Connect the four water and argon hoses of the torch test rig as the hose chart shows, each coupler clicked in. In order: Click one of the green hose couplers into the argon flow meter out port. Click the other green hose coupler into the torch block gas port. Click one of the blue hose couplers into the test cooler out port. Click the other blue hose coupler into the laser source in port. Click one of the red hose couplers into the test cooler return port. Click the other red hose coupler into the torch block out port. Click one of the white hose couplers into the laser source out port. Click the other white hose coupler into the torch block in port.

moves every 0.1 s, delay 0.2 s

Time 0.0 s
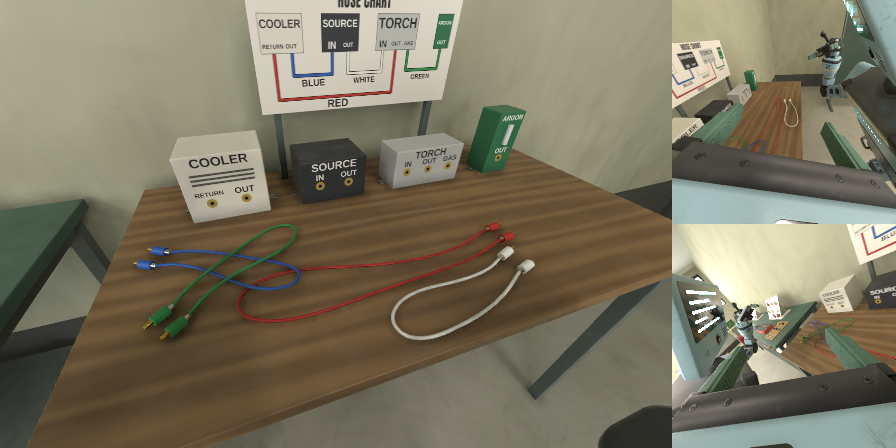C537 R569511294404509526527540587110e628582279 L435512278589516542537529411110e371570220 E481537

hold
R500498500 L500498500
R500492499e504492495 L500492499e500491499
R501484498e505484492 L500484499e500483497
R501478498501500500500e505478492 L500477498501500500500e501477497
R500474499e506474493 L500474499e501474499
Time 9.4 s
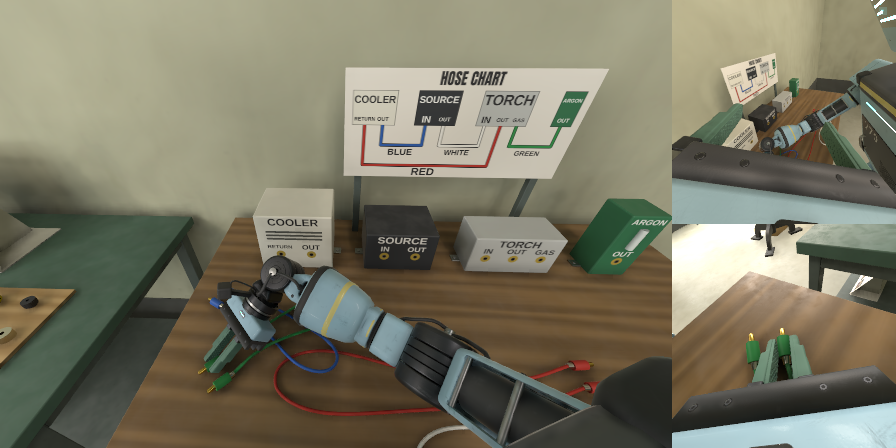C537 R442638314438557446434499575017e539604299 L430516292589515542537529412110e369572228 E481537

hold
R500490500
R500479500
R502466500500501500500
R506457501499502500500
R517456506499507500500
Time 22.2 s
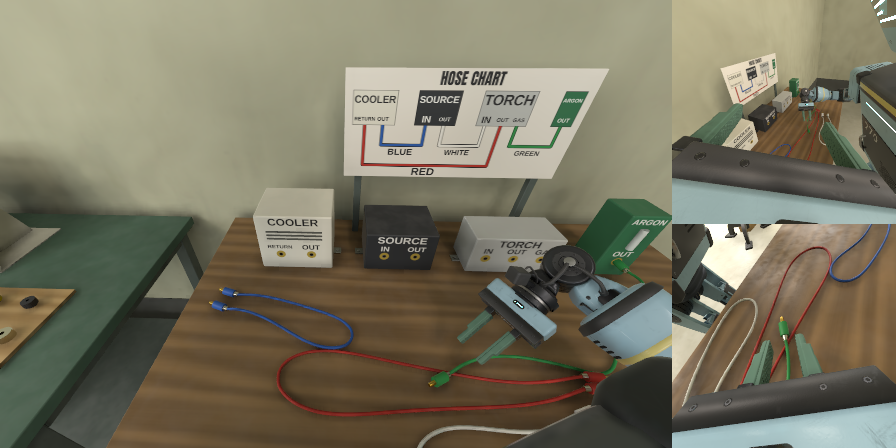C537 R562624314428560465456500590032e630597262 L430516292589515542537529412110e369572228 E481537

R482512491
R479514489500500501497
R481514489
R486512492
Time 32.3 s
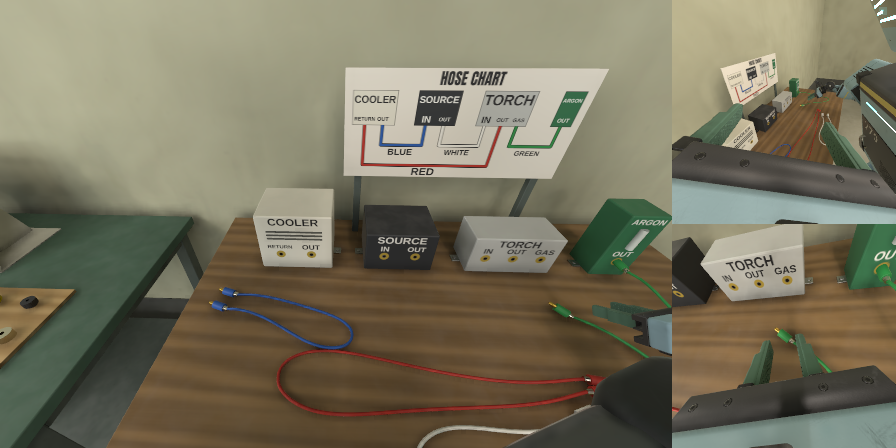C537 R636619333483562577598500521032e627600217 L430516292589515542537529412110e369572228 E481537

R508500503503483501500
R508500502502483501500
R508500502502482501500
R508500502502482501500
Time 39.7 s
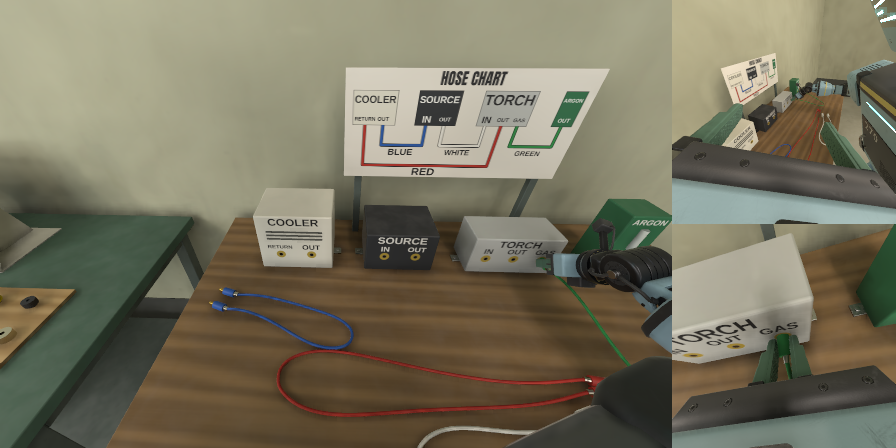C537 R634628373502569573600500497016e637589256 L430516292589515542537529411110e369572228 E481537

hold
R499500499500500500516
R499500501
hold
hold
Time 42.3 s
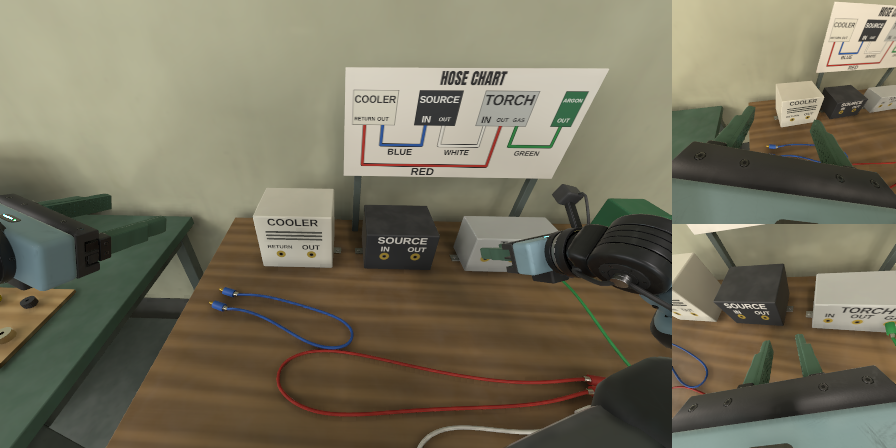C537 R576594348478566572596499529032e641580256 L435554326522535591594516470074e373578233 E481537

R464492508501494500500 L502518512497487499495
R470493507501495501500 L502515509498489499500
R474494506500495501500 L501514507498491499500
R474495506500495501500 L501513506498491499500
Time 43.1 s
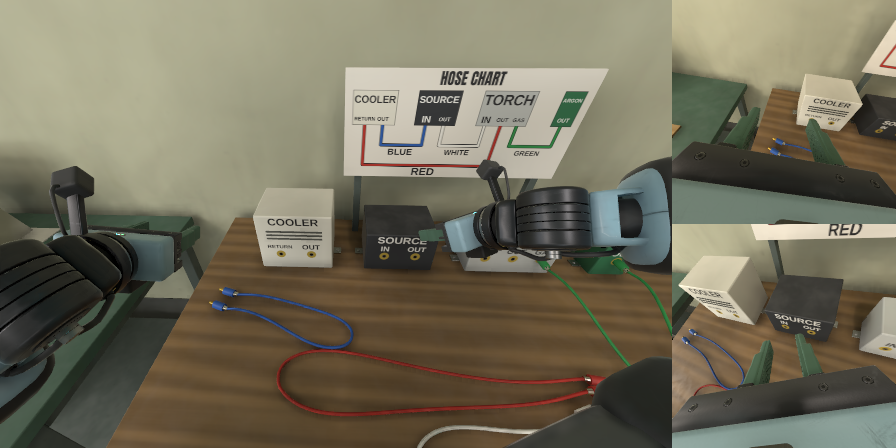C537 R547587355466565568589500545032e633530283 L437569335490542590599512505065e386586248 E481537

R482495504500496501500 L505527505496483497496e504465523
R493498502500498500500 L505527504496482497500e512475523
R499499501 L506527504497482496495e519487522
L506527505497482496500e523495521
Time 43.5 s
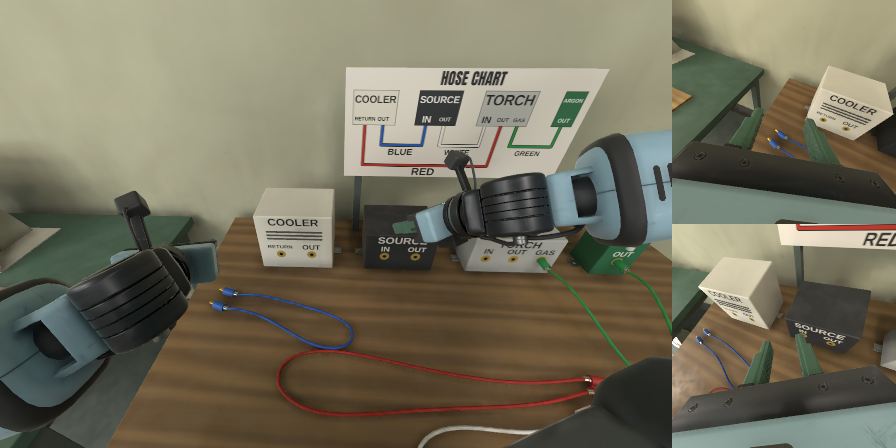C537 R536585358461565566586500551032e623520292 L439580338469547582595509530057e389576257 E481537

L506528504497483496496e525501519
L506526504497483496500e526501518
L507526503498482496496e527500517
L507527503498482496500e528501515
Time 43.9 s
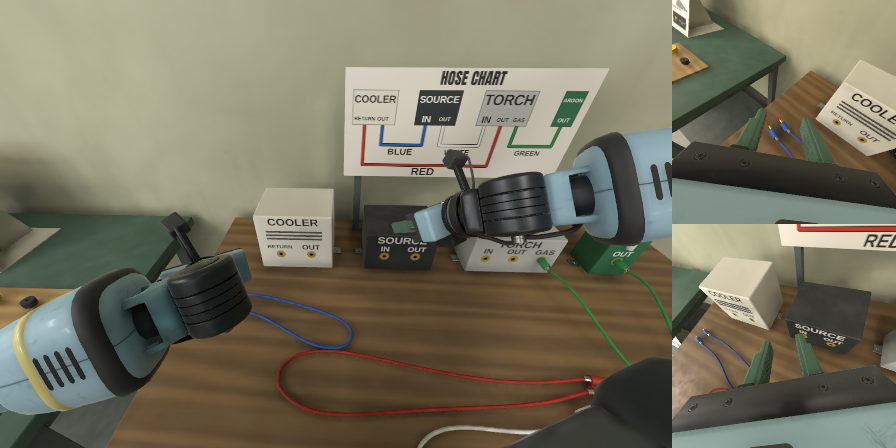C537 R536585358461564566586500551032e622520292 L442592339451552570584506554048e399573266 E481537

L507527503498483496496e528502513
L507527503498483496500e528502512
L507527503499482496495e529502512
L507527503499482496500e529502511
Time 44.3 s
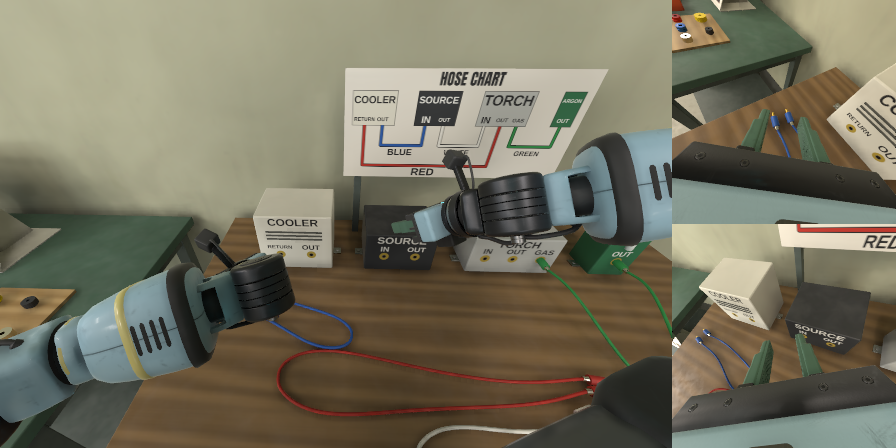C537 R536585358461564566586500551032e622520292 L445604341438557553566503575040e410574273 E481537

L507527503499483496497e528502509
L505530504499485496500e526501507
L501529504500488497500e520498505
L496523503500494498500e510497503
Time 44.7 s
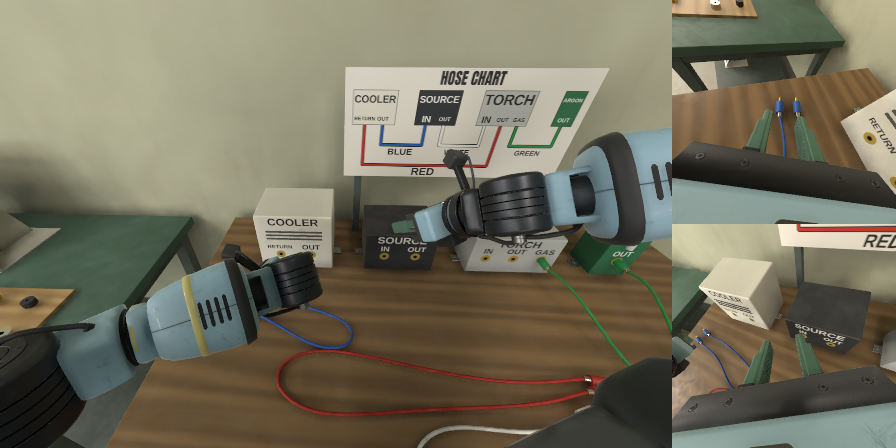C537 R536585358461564566586500551032e622520292 L448615342429561534544501590032e423575277 E481537

L495516502e502497501
L496508501e499498500
L499502501
hold
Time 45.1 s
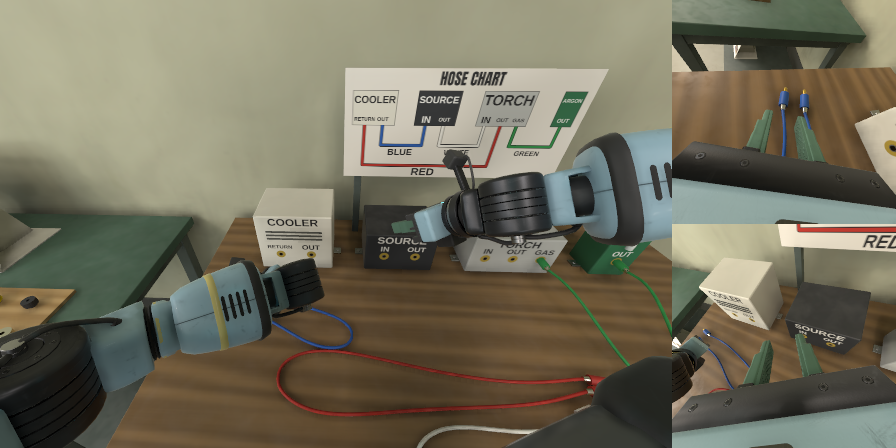C537 R536585358461564566586500551032e622520292 L447625344428563529537500593032e429574279 E481537

hold
L492503502500499500500e497496501
L483506505500499501500e495492502
L476510509500499501500e494489502
L473512510500498501500e495489502
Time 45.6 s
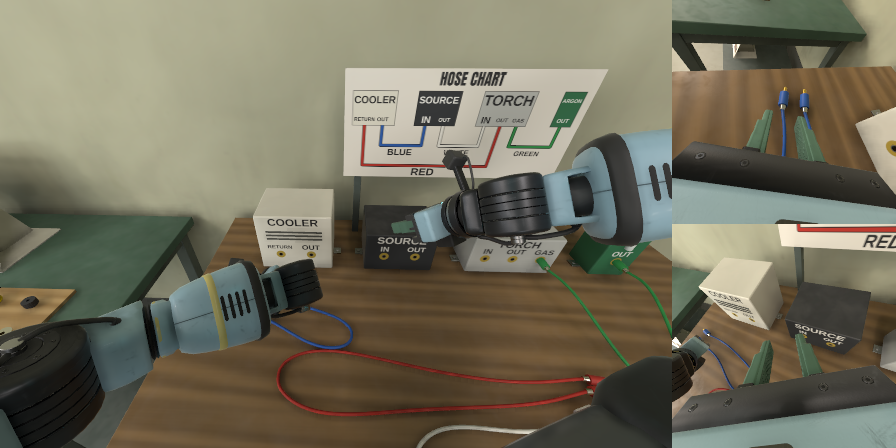C537 R536585358461564566586500551032e622520292 L445625344428563528537500593032e428573279 E481537

L477513508e497493501
L484513505e499499500
L490513503
L494514502500500500500
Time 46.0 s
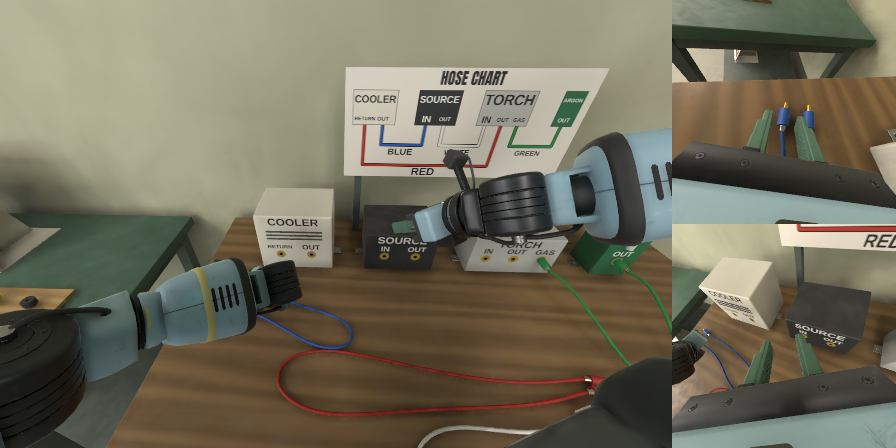C537 R536585358461564566586500551032e622520292 L435630348426562527534500594032e426569280 E481537

L498509501
hold
hold
L500500500500500500468
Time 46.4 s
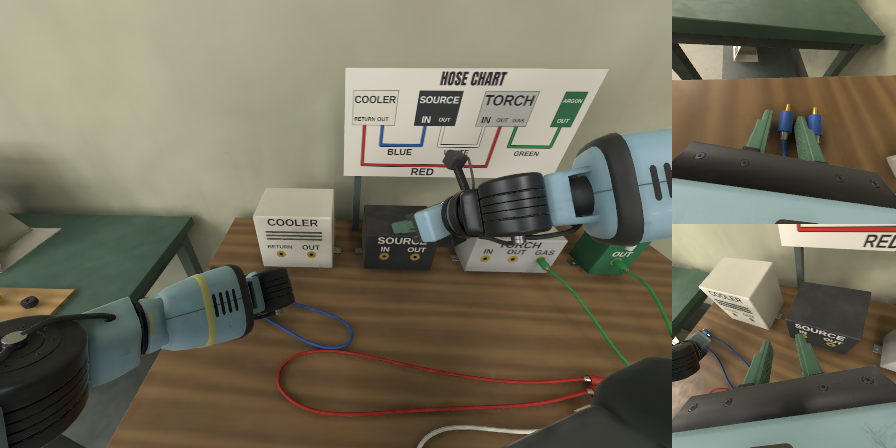C537 R536585358461564566586500551032e622520292 L432635349426562527534500594032e427572279 E481537

hold
L500500500
hold
hold
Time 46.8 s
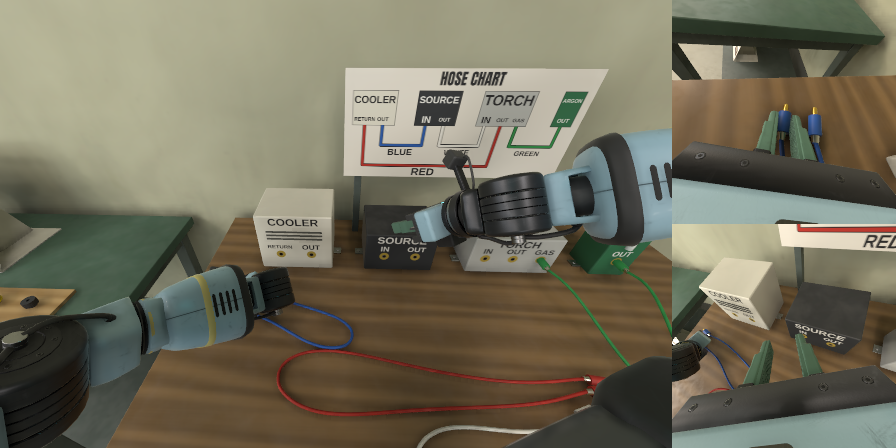C537 R536585358461564566586500551032e622520292 L432635349426562527534500594017e427572279 E481537

hold
L500491500
L501481500500501500500
L506472502500504500500
L513469503500509500500
L520474504500514500500
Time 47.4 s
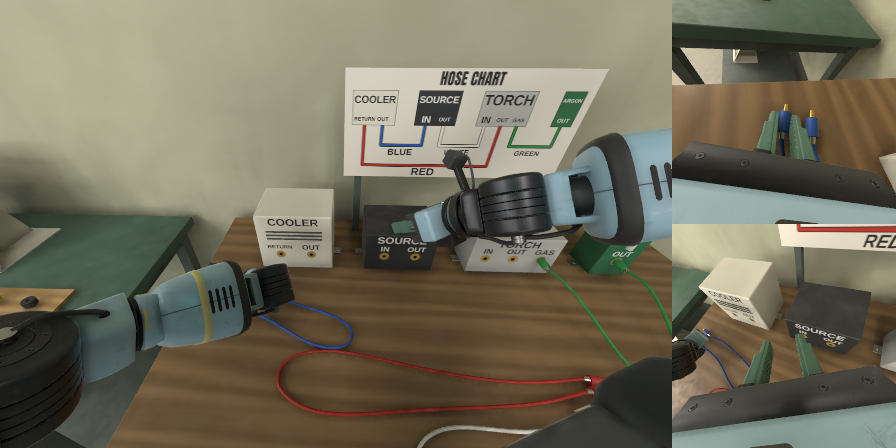C537 R536585358461564566586500551032e622520292 L432631349426562528535500594016e425569279 E481537

L524484504500517500500
L526492505500518500500
L527496506500518500500
L527499505500518500500
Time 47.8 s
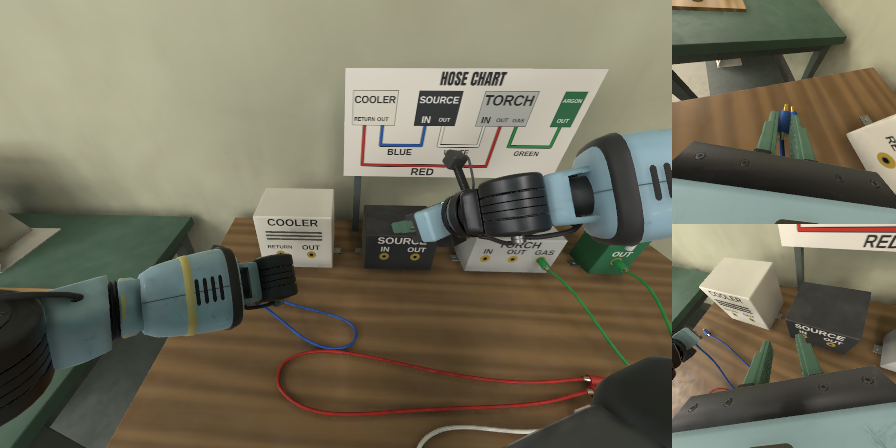C537 R536585358461564566586500551032e622520292 L440621350433562541552500585016e422562280 E481537

L527499504501518500500
L527499504501518500500
L527499504500518500500
L527500504500518500500e500493501
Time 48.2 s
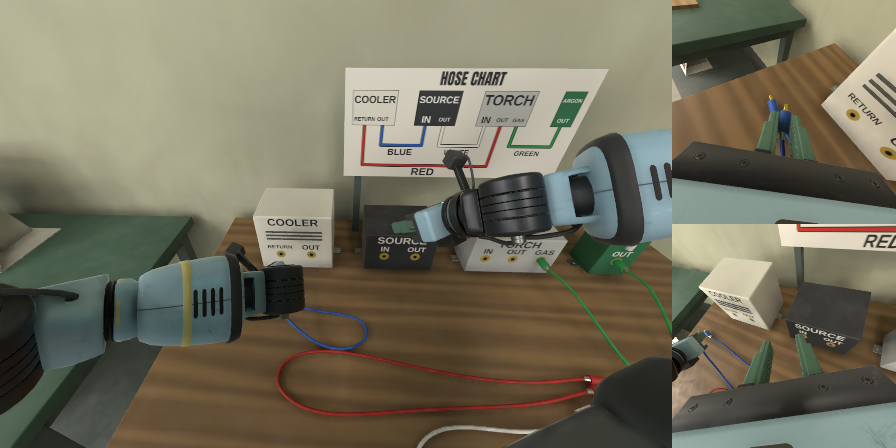C537 R536585358461564566586500551032e622520292 L451619353446561558573500568016e421560280 E481537

L527500504500518500500
L528500504500518500500
L528500503500518499500
L528500503500518499500
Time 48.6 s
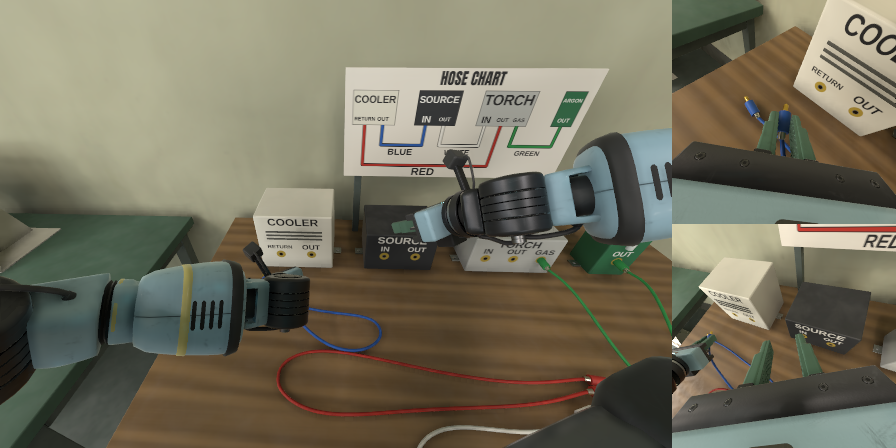C537 R536585358461564566586500551032e622520292 L463619355463560571589500546016e421557280 E481537

L527501503500518500500
L528503505500519500500
L527505508500518500500e505499501
L522511515500514500500e510503502
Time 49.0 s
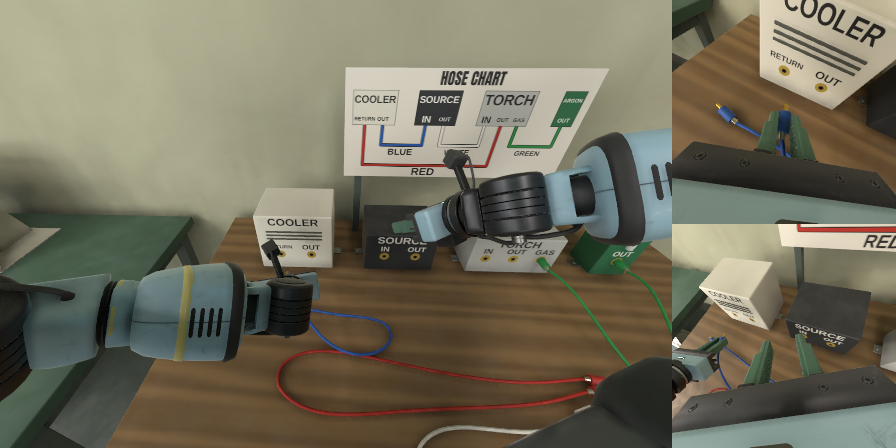C537 R536585358461564566586500551032e622520292 L475619357483561578598500521016e421557280 E481537

R500500500 L517516521499510499500
L509517520499506499500
L503511516
L500506508
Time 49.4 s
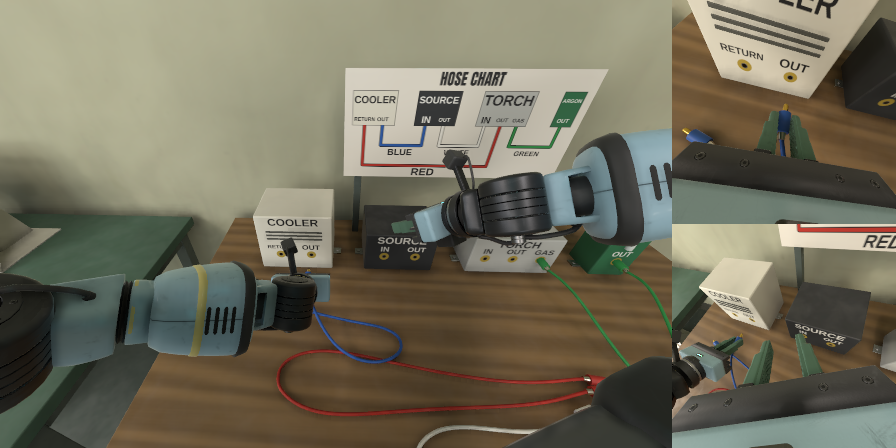C537 R536585358461564566586500551032e622520292 L485624363501561579600500499016e426559281 E481537

L500502502
hold
hold
L498498507499500500500
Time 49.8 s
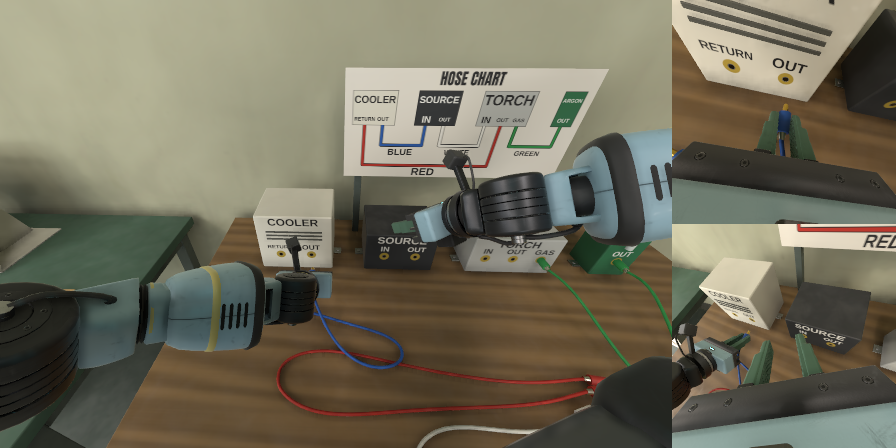C537 R536585358461564566586500551032e622520292 L486627367503561579600500497016e428562282 E481537

L496495514498500500500
L496494518498500501500
L497494517498500501500
L499496514
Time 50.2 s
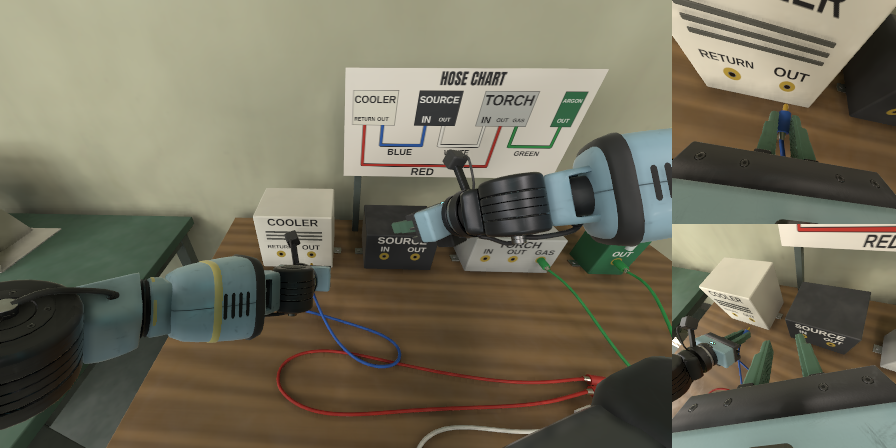C537 R536585358461564566586500551032e622520292 L485626371502563578600500497016e429561282 E481537

L499497512
L500500510
L500500510
L499499511
